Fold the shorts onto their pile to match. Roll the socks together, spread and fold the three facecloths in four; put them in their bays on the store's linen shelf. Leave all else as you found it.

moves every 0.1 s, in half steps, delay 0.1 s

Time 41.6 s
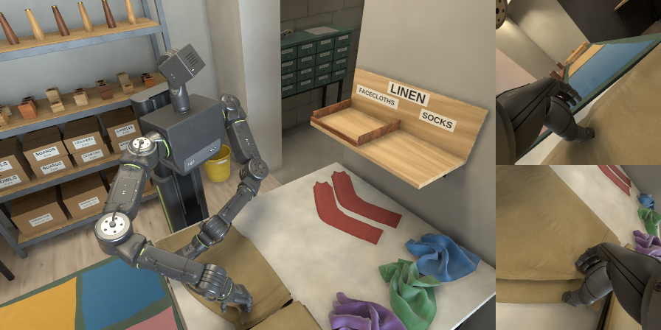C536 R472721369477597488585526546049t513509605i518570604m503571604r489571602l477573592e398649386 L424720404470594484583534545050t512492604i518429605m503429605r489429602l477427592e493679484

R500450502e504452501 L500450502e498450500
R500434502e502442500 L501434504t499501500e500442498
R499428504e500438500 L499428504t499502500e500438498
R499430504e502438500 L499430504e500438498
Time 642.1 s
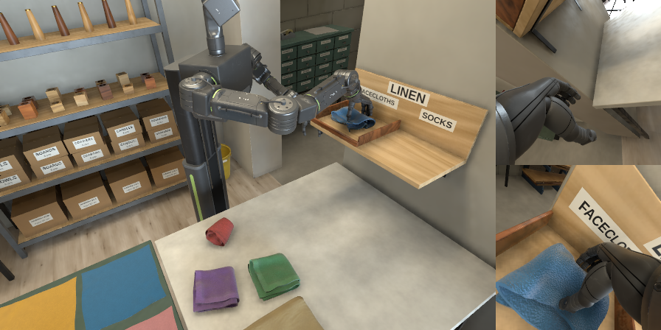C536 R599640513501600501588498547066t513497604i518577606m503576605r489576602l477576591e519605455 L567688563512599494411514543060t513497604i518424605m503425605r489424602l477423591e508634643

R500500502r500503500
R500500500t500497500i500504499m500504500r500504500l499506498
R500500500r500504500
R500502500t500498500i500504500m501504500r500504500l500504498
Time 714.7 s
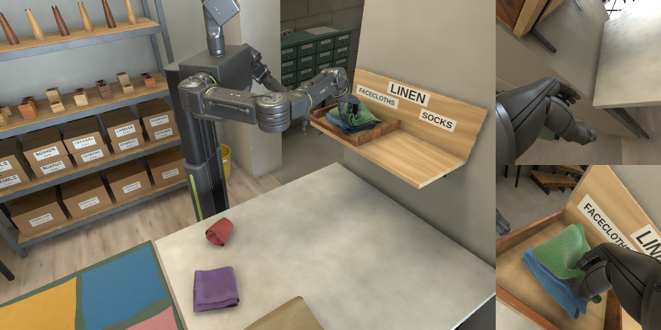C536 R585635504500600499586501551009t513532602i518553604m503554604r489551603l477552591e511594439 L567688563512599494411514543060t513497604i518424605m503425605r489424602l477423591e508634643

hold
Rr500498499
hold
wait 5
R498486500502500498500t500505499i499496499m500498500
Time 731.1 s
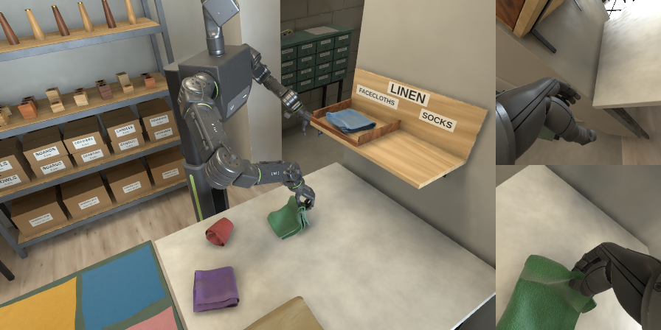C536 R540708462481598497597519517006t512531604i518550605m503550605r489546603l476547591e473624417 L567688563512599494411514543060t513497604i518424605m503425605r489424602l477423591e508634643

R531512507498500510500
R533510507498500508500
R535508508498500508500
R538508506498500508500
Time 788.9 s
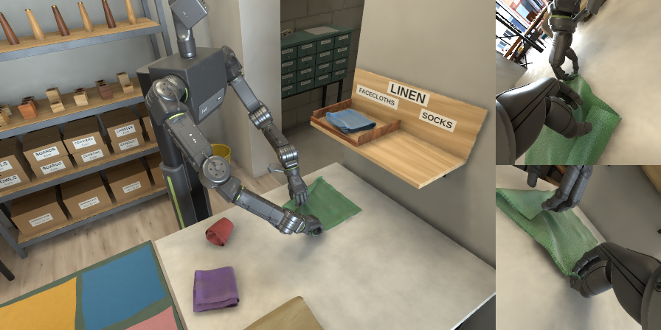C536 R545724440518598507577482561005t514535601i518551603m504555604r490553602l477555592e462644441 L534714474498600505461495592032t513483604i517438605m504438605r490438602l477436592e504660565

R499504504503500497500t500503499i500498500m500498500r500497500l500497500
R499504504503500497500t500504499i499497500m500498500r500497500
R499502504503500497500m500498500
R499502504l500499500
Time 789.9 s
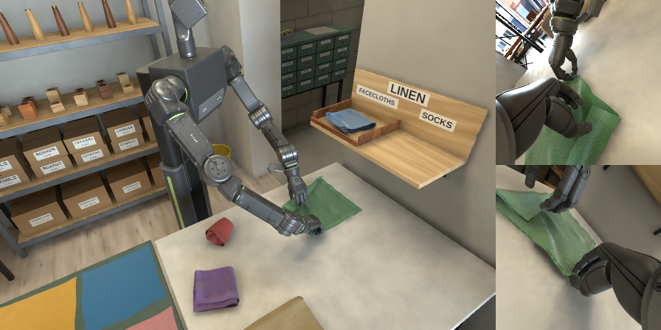C536 R546724441521597510576478561001t514535602i517549604m504550604r490548602l476549592e464645443 L533714474498600505461495592032t513483604i517438605m504438605r490438602l477436592e504660565

Rt500506498
Rm500498500r500499500
Rt500507498i500495499
Rl500499500
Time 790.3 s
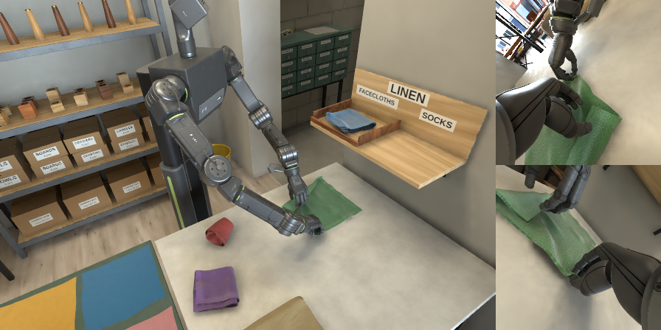C536 R546724441521597510576478561001t514536602i517549605m503549605r490547602l476548592e463645442 L533714474498600505461495592032t513483604i517438605m504438605r490438602l477436592e504660565

Rm500498499r500499500
Rt500508497i500494498m500497499l500498500
Rr500499500
hold
L500502498
L499506494
L499510487500498500500
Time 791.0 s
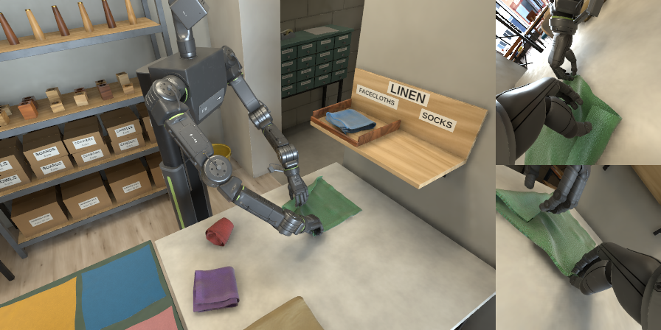C536 R546724441521597510576478561000t514536602i518549605m503549604r490545602l476546592e463645442 L534714474498600505461495592032t513483604i517438605m504438605r490438602l477436592e504660565

R497502503500500500500 L500516484500496500500
L500520484500494500500
L499522485500494500500
Rr500499500 L500524492500494500500
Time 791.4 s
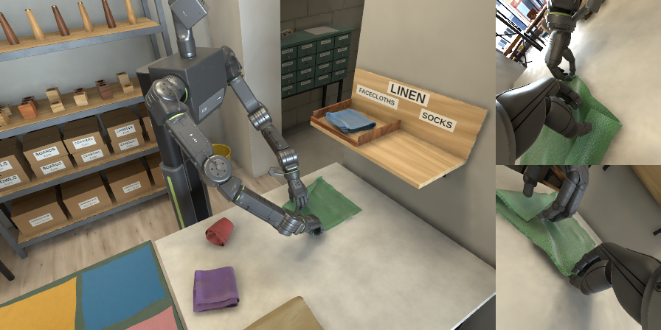C536 R546724441521597510576477561000t514536602i518549605m503549604r490545602l476546592e463645443 L534717471497600505459494591032t513483604i517438605m504438605r490438602l477436592e503660561

L500526498
L500526500
L500522502
L500516502
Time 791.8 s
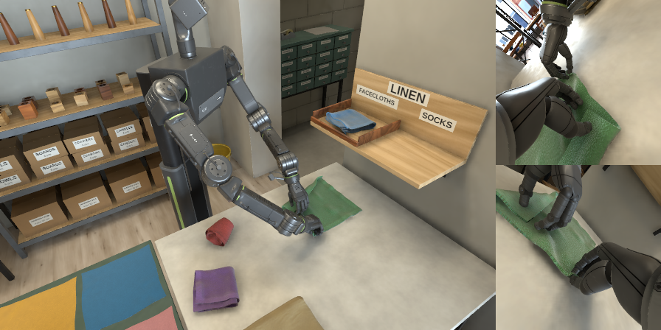C536 R546724441521597510576477561000t514536602i518549605m503549604r490545602l476546592e464645443 L534721470497600505458494590032t513483604i517438605m504438605r490438602l477436592e502660559

hold
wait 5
L500500502498500500500
L500502502
hold
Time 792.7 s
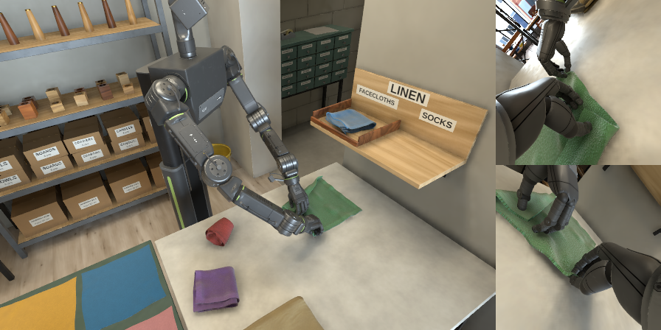C536 R546724441521597510576477561000t514536602i518549605m503549604r490545602l476546592e464645443 L534722471497600505458494590032t513483604i517438605m504438605r490438602l477436592e502660559

hold
hold
L497500505t500500501i501500500
L496502509
L493502513
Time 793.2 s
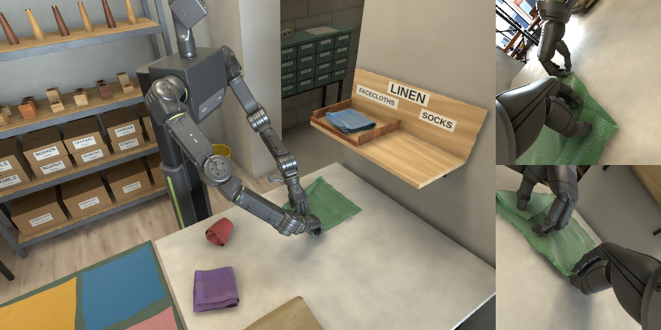C536 R546724441521597510576477561000t514536602i518549605m503549604r490545602l476546592e464645443 L533722471498600504458495590032t513483605i518438605m504438605r490438602l477436592e502661560

L493502515m499500500
L492502517
L492502517t500502500i499500500
L492502517m500501500
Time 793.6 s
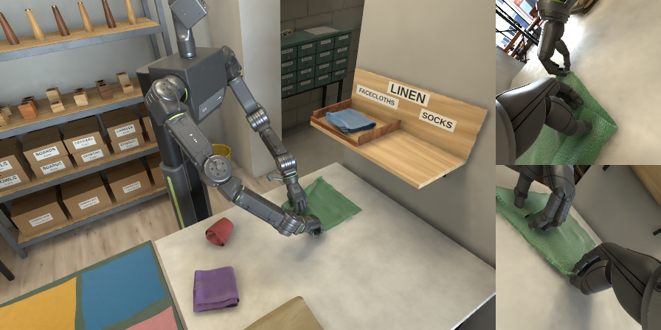C536 R546724441521597510576477561000t514536602i518549605m503549604r490545602l476546592e464645443 L533722473498600504458495590031t513482605i518438605m503438605r490438602l477436592e501661561

L493502515t500503500i499501500
hold
L496502509t500503500
Lm501501500
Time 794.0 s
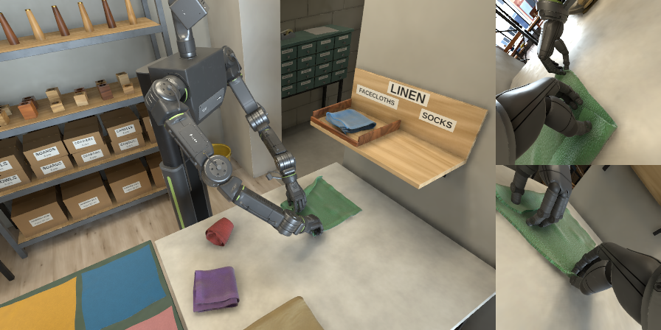C536 R546724441521597510576477561000t514536602i518549605m503549604r490545602l476546592e464645443 L532722474498600504458495590031t513482605i517438605m503438605r490438602l477436592e501662564

hold
Lt500503500
Lm500501500
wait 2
L497500503502498500500t500498500i500502500r500505500l500504500
L497502503506498501500t500493499i500505499m500502499r500506500l500506500
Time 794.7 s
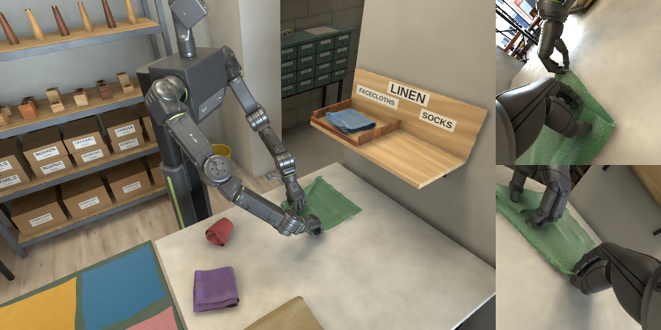C536 R546724441521597510576477561000t514536602i518549605m503548604r490545602l476546592e464645443 L532722475498600504458495590032t513483604i517438605m504438605r490438602l477436592e501662564

L497502505507498504500t501488498i500507499m500504499
L497502505507500504500t501487497i500507498m500505499r500503500l500504500
L497502505509500504500t501490498i500506499r500503500
L497500505509500504500t500493498i500505499m500504499r500503500l500503500
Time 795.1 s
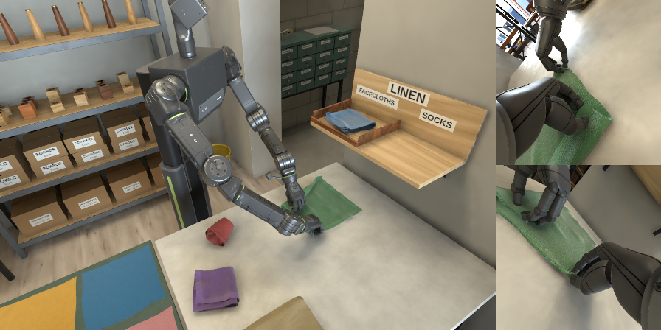C536 R546724441521597510576477561000t514536602i518549605m503548604r490545602l476546592e464645443 L531723475496600508457491590017t513472602i517444604m504441605r490444602l477443592e501662563

L497500505509500504500t500496499m500504499r500503500
L498502508509500504500t500497499i500504499m500505499l500503500
L498502508507500504500t500497500i500503500m500504500r500502500
L498500508i500503500r500502500l500502500
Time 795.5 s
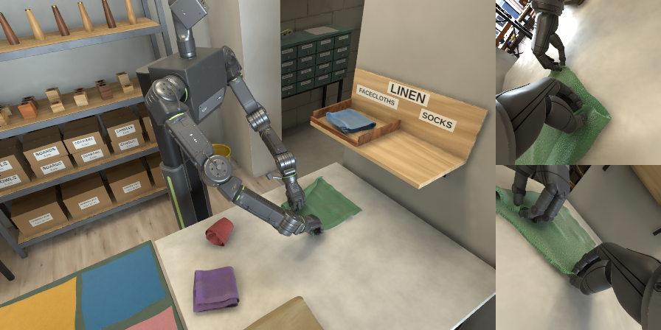C536 R546724441521597510576477561000t514536602i518549605m503548604r490545602l476546592e464645443 L531723476494599513457486589008t514467601i517448604m503444604r490447602l477446592e502661562

L496500507i500503500m500503500r500502500l500502500
L496502507t500497499i500504499m500504499r500503500l500503500
L496502507t500497499m500504500
L496500507t500497499r500502500
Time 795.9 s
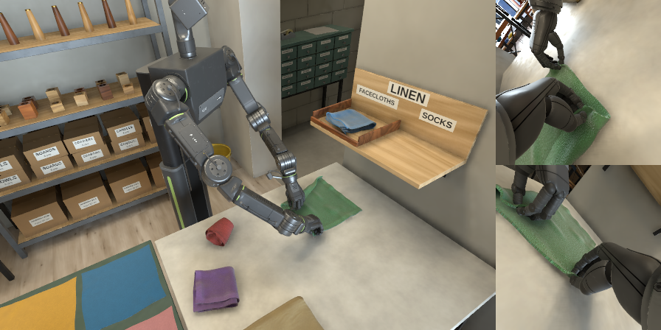C536 R546724441521597510576477561000t514536602i518549605m503548604r490545602l476546592e464645443 L531723477493599514457484589004t514465601i517450604m503448604r490450602l477449592e502661562

L496500507l500501500
L496500507t500497499i500504499r500501500l500501500
L496502507t500496499m500502499r500501500
Ll500501500
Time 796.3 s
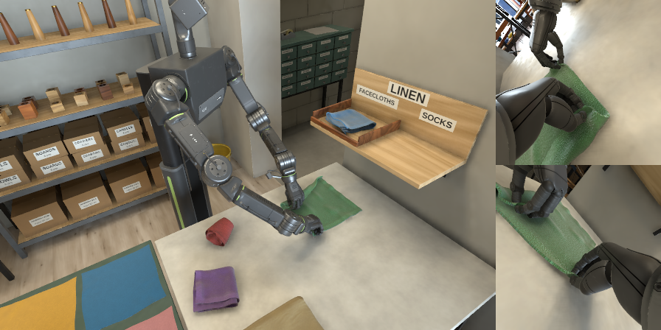C536 R546724441521597510576477561000t514536602i518549605m503548604r490545602l476546592e464645443 L530723477493599514457484589003t514465601i517450604m503449604r490452602l477450592e502661562

L499500504i500504499r500501500l500501500
L499500504i500505499m500502500r500501500
hold
L499502504t500496499r500501500l500501500
Lt500495498m500503499r500501500
Li500505498
Lr500501500l500501500
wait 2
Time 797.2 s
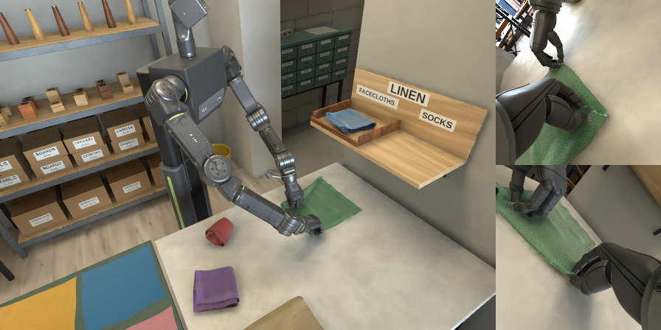C536 R546724441521597510576477561000t514536602i518549605m503548604r490545602l476546592e464645443 L530723478493599514457484589002t514465602i518450604m503450604r490454602l477453592e501662563

L497496503i499506499
L497490503498500500500
L497484505497500497500
L496476507495500497500t500494498m500502500
L496472507495500497500m500502500r500501500
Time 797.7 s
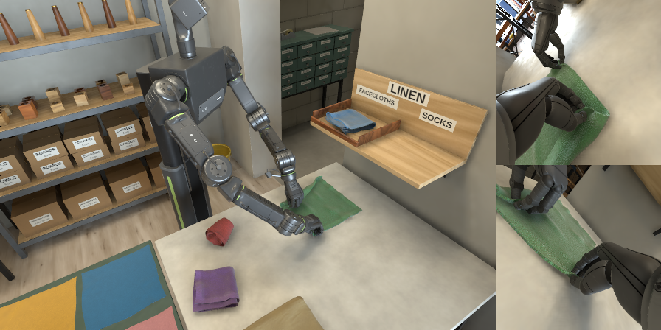C536 R546724441521597510576477561000t514536602i518549605m503548604r490545602l476546592e464645443 L530721478494599513457486589002t514465602i517451605m503451604r490454602l477453592e501662564

L496472507494500499500i500506498l500501500
L497476505t500493498m500502499
L497480503496500499500r500501500
hold
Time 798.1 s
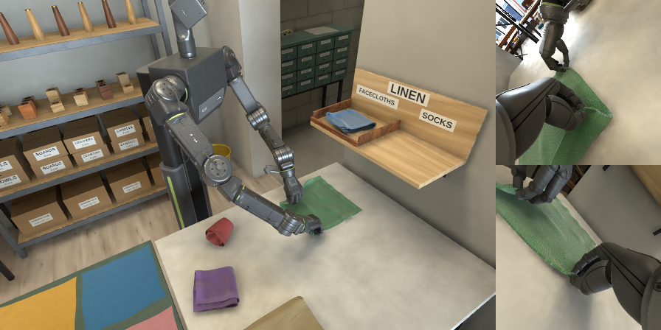C536 R546724441521597510576477561000t514536602i518549605m503548604r490545602l476546592e464645443 L529717479495599510457488590001t514465602i517451605m503451604r490455602l477453592e501663567

Ll500501500
Lm500503500
Li500507498
Lt500493497
Lr500501500
Lt500492497l500501500
L497496505498498500500
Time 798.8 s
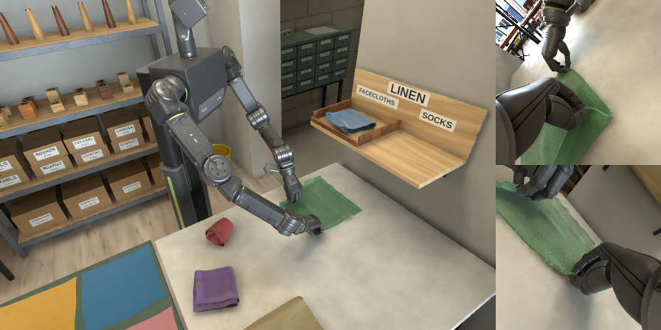C536 R546724441521597510576477561000t514536602i518549605m503548604r490545602l476546592e464645443 L529716479495599510457489590001t514465603i518451605m503452605r490456602l477455592e501663568

L494490511497492497500
L488482518493486494500i500507497
L483476523489480494500
L480474526488478491500
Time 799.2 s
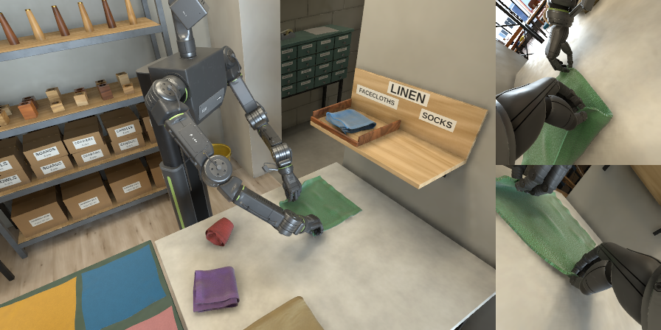C536 R546724441521597510576477561000t514536602i518549605m503548604r490545602l476546592e464645443 L528714481497600506451493587001t514465603i518452605m503452605r490457602l477455592e499664572

L479478528486476491500i499507498
L478484528486474491500
L478490526486472491500
L478498526488470489500t501491497m500503498
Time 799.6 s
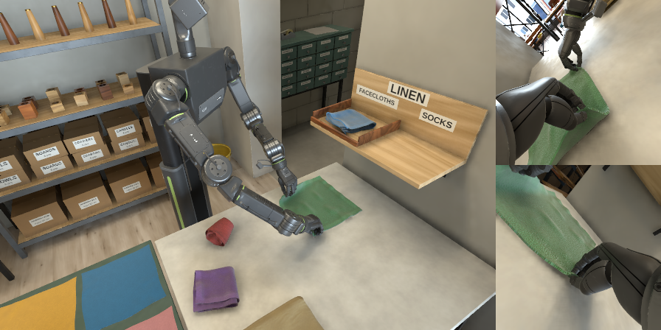C536 R546724441521597510576477561000t514536602i518549605m503548604r490545602l476546592e464645443 L525711485502600498439502580001t513465603i517452605m503452605r490457602l477455592e492667578

L478504524488468487500r500501500
L478508524488466487500
L479512522488464487500i500508497
L479516522488466487500m501503499
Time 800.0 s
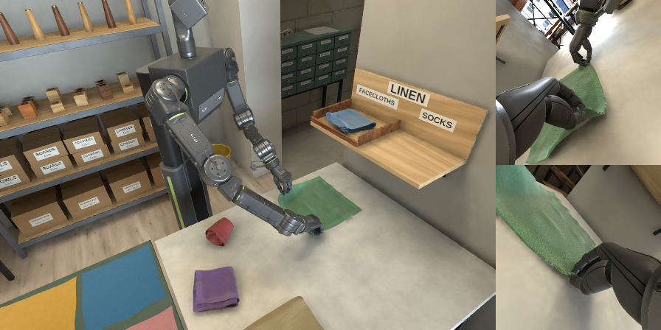C536 R546724441521597510576477561000t514536602i518549605m503548604r490545602l476546592e464645443 L522712489509599493426512567000t513465603i518451605m503452605r490457602l477455592e481670581

L479518520489466485500
L479520520491466486500
L480522518492466488500
L482528518494468489500e447502488
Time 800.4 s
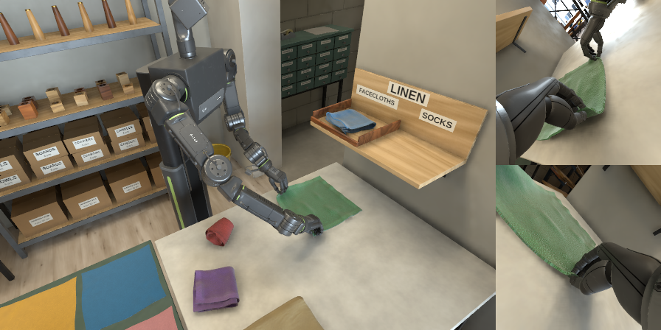C536 R546724441521597510576477561000t514536602i518549605m503548604r490545602l476546592e464645443 L519715491517598490417520553000t513465603i518452605m504452605r490457602l477455592e472671581

L484530517494468489500e454500484
L485530513496472491500
L487526512495476493500
L490518506497484495500
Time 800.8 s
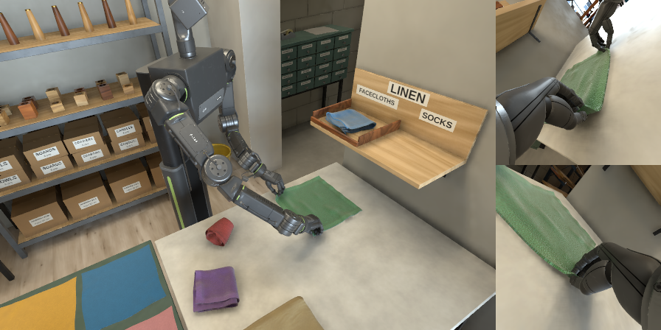C536 R546724441521597510576477561000t514536602i518549605m503548604r490545602l476546592e464645443 L517720494524597490410526536000t513465603i518452605m504452605r489457603l477455592e463671578

L495512505
hold
hold
hold
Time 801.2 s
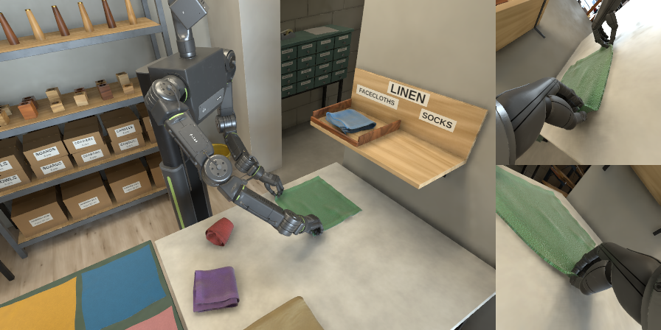C536 R546724441521597510576477561000t514536602i518549605m503548604r490545602l476546592e464645443 L516721494526596491409527532000t513465603i518452605m504452605r489457603l477455592e461671578

hold
L498498502502498500500t501495498i499505498m500502499r500498500l500498500
L497498503502498502500t500503500i499500499m500498499r500494500l500495500
L497498503501498504500t500507502i500498500m500497500r500493499l500493500
L497500503501498504500t500513502i500492500m500492500r500489500l500490500
L498500502501498504500t500508501i500496500m500497500r500495500l500494500
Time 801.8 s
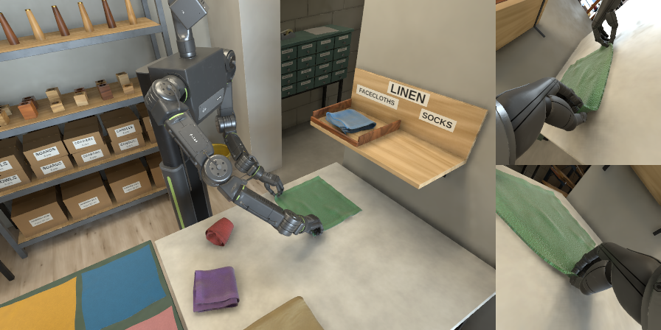C536 R546724441521597510576477561000t514536602i518549605m503548604r490545602l476546592e464645443 L516721494524597492409526532007t513469604i518450605m504449605r489451602l477450592e461671577

L498498502501496504500t500509500i500493500m500493500r500492500l500493500
L498498502501496504500t500502500i500499500m500499500r500498500l500497500
L496498501501496504500t500506500i500494500m500494500r500493500l500493500
L495498503503498505500t500502500i500498500m500498500r500497500l500497500
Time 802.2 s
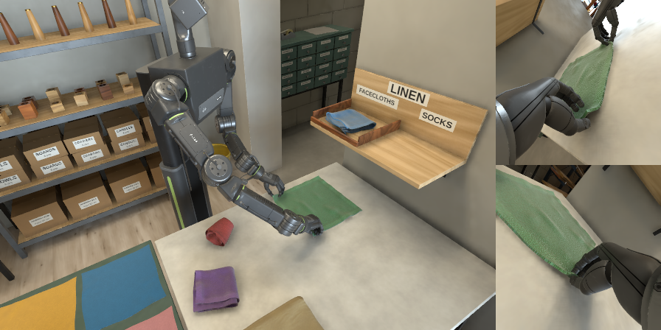C536 R546724441521597510576477561000t514536602i518549605m503548604r490545602l476546592e464645443 L516721494522597493408523530022t513478604i518444605m504443605r489443602l477442592e461671576

Lt500507500i500492500m500493500r500493500l500492500
Lt500508500i500492500m500492500r500493500l500492500
L500500502500498502500
hold
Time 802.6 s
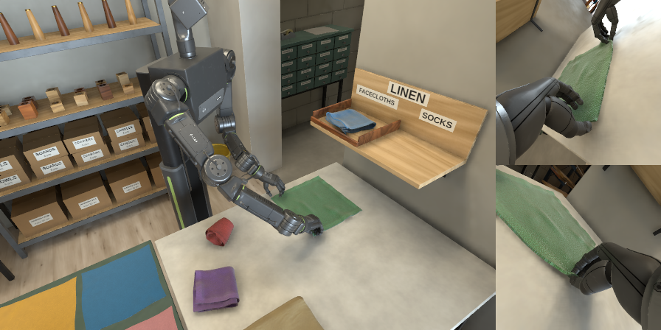C536 R546724441521597510576477561000t514536602i518549605m503548604r490545602l476546592e464645443 L515721495521598494407521530035t513484604i518437605m504437605r489436602l477434592e460671576

hold
L500498502500500500500r500499500
hold
hold
L499500494502496500500e507500487
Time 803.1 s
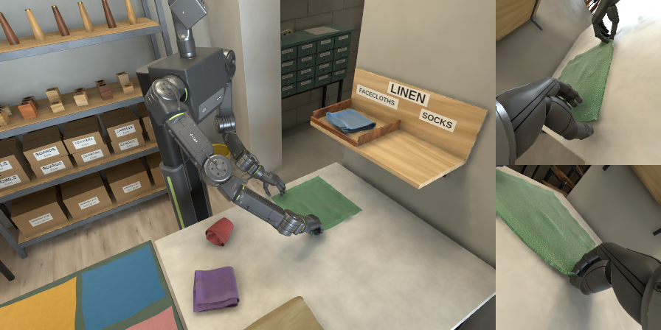C536 R546724441521597510576477561000t514536602i518549605m503548604r490545602l476546592e464645443 L515721495520598494407521529042t513488604i518433605m504433605r489433602l477431592e460671576

L499500487504490501500e513500476
L500498480505484503500e520500463
L501498478505480503500e525498458
L502502482505482505500e527498461
